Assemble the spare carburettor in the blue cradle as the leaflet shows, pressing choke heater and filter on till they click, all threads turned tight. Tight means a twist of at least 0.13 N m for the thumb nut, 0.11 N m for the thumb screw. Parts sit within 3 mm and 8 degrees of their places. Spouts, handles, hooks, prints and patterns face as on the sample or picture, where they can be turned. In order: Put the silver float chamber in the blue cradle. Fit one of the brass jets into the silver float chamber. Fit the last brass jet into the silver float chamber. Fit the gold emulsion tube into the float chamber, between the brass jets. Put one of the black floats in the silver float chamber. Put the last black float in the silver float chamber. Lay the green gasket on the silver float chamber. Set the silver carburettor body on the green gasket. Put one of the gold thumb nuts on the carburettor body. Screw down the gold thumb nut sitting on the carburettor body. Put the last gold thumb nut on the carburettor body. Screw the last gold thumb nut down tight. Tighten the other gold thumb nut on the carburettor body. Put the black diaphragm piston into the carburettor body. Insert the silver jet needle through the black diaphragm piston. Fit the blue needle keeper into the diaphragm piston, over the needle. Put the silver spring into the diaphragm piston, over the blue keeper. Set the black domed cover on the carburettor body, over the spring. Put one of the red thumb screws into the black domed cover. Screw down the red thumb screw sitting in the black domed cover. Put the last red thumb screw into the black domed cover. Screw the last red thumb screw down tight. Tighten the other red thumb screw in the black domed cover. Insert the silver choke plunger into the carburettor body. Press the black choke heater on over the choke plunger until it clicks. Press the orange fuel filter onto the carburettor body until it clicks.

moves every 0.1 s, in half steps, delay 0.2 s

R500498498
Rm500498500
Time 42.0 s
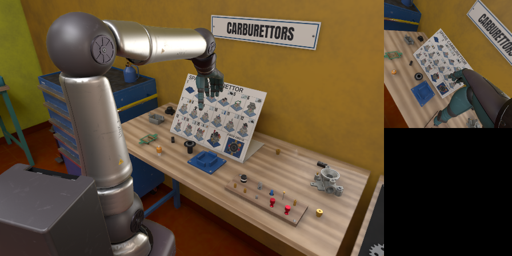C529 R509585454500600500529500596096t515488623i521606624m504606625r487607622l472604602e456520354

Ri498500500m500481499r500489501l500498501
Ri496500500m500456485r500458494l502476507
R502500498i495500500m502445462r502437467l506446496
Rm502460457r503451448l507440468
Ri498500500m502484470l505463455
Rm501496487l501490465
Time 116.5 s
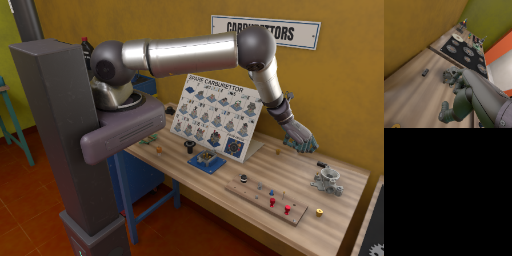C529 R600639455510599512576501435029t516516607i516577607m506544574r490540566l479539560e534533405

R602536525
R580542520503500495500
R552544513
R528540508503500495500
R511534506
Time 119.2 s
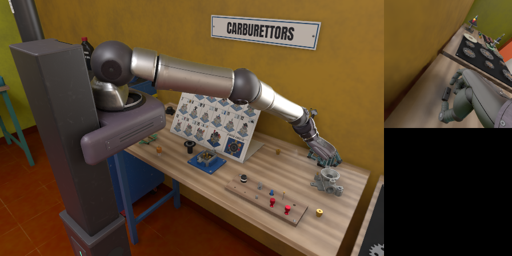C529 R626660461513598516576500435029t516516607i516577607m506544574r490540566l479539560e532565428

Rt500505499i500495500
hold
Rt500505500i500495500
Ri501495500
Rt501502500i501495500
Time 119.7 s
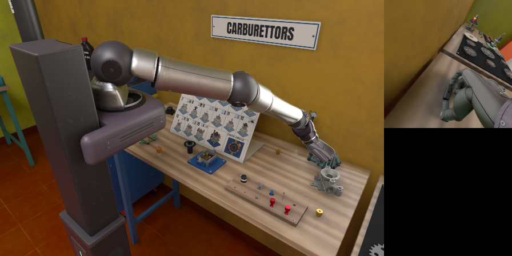C529 R626662461513598516576500435024t516520606i516573607m506544574r490540566l479539560e532567429

Rt500498500i500499500
Rt500500499i500499499m500500499r500500499l500501499
Rt500503499i500497498m500500497r500500497l500500497
Rl501500497
Rt500505499i500495499m500500497r500500497l501500497
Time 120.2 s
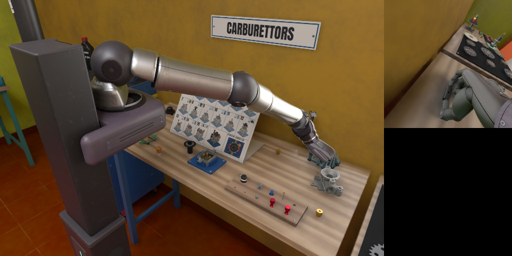C529 R626662461513598516576500435021t516521606i517569607m506544574r490540565l479539559e532567429

Ri501495499m500500497r500500497l501501497
Rm500500497
Rm500500497r500500497l500500498
Rm500500497l500500498
R496494501m500500497r500501497l500500498
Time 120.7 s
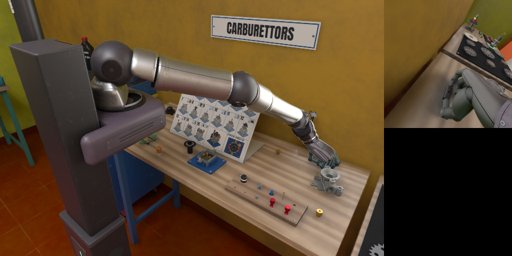C529 R626662461513598516576500435019t517523606i517570608m506544568r490540561l479540555e532567429

R494478499
R487460499m500500497r500501498l500501498
R461444492
R432440486
R399448477m500501499r499501499l500501499e512402415
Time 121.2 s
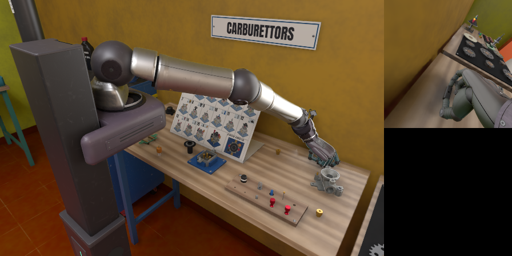C529 R625658461514598516576500435019t517523606i517570608m507544564r490541557l479540552e534560424

R381462472e503412420
R370474475
R368480477
R366484484
R366484488e492460461
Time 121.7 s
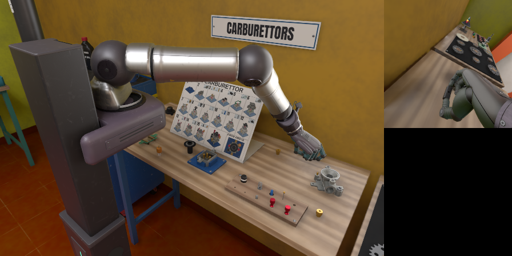C529 R603649456514598516576500435019t517523606i517570608m507545562r490542556l478542551e535540408

R364486497
R366486504500498500500
R367488510
R366488517e499490506
R367488521e502498510
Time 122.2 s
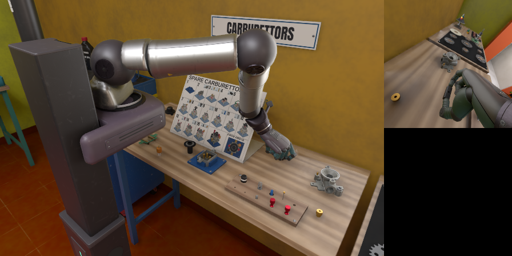C529 R574646455514598516576499435019t517523606i517570608m507545562r490542556l478542551e533532402

R368488524e505508522
R371488526e507516531
R369490528500498502500
R369490528
R369492528e507538560
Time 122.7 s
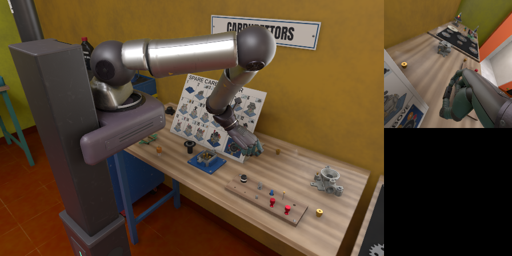C529 R545643459514598516576499435019t517523606i517570608m507545562r490542556l478542551e534534407

R373496528e505548571
R377500527e504558573
R394512523e499564570
R416524518
R449534511
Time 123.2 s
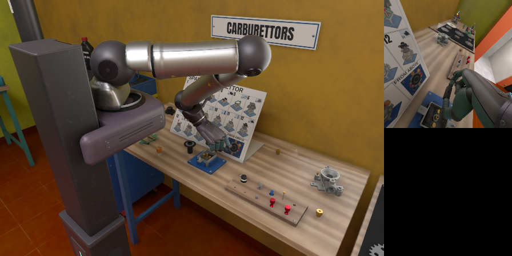C529 R520642465513598516577500436019t517523606i517570608m507545562r490542556l478542551e535541419

R474538504
R492534500
R498528498
R500516498
hold
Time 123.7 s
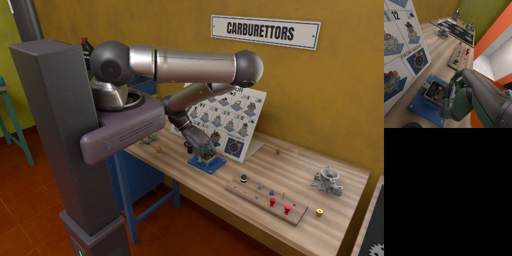C529 R508650468513598516577500436019t517523606i517570608m506545562r490542556l478542551e534553428

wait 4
R500500498
R502500498
hold
hold
hold
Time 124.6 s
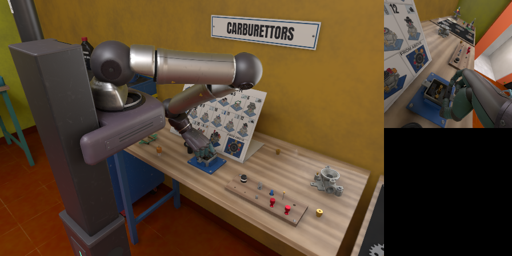C529 R508651467513598516577500436019t517523606i517570608m507545562r490542556l478542551e534553428

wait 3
R498502498
R498504498502504500500
R498508498504506499500
R498508500
R498508500
R498508500
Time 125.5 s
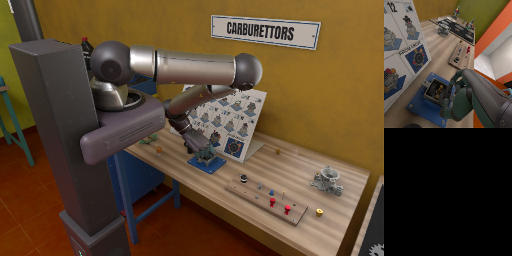C529 R508652467514598517575501434019t517523606i517570608m507545562r490542556l478542551e534555428

R498508498
hold
hold
hold
Rt500502499i500496499r500501500
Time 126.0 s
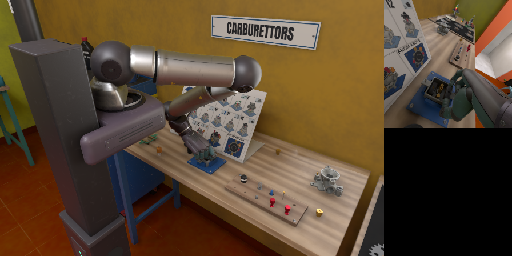C529 R508654468514598517575501434019t517523606i517570608m507545562r490542556l478542551e534556429

Rt500501500i500498500
Rt500499500i500501500r500499500
Rt499496500i500503500r500499500
Rt499495500i500505499
Rt499495500i499506499m500499505r500500503l501498502
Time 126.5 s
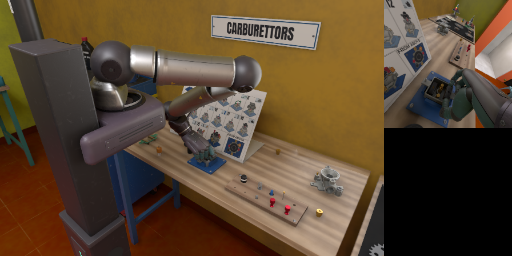C529 R508654468514598517575501434022t516521607i517571608m507545562r490541556l478542551e534556429

Rt500498500i499504500m500499506r500499503l501498505
Rm500500506r500499507l500499504
Rm500500506l500499503
Rm500500505r500500504l500500503
Ri500499500m500499504r500500502l500500503
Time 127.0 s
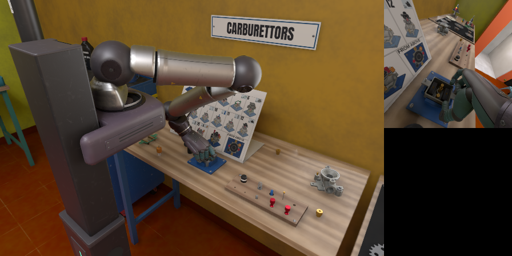C529 R508654468514598517575501434028t516517607i516577608m507544570r490540563l478540555e534556429

Rr500500502
Rr500500502l501500502
hold
R500498498
R500488498
R500478498
R500480498
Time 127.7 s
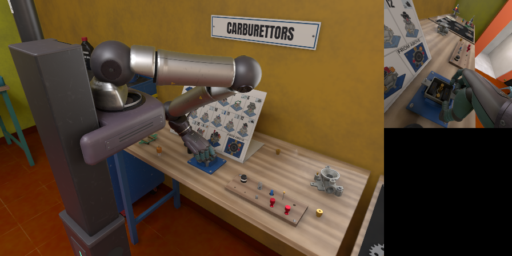C529 R508654468514598517575501434027t516517607i516576608m507543574r490540566l479539559e534555429

R500488498
hold
hold
hold
Rt501500501i500501502
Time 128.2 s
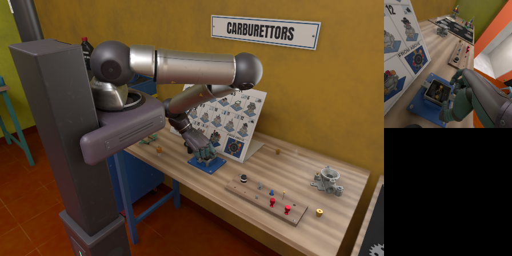C529 R508651467514598517575501434027t516517607i516576608m507543574r490540566l479539559e534553428

Rt502496508i499507510
Rt501486515i498518516
Rt499476515i499523513
Rt500476508
Rt498486501i501510499
Rt498494499i501504499
hold
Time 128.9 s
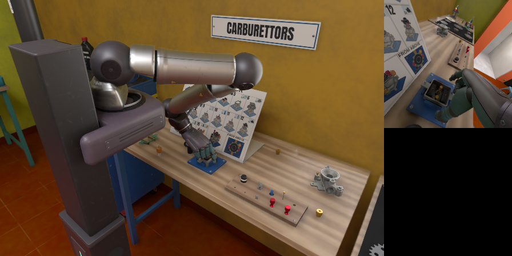C529 R508651467514597517575501434066t517491624i514602625m507543574r490540566l479539559e534553428

hold
hold
R496480501498494500500t500504501i500495501e502488498
R493460504498484500500e503472495
R477440517497472503500t500507501i500494501
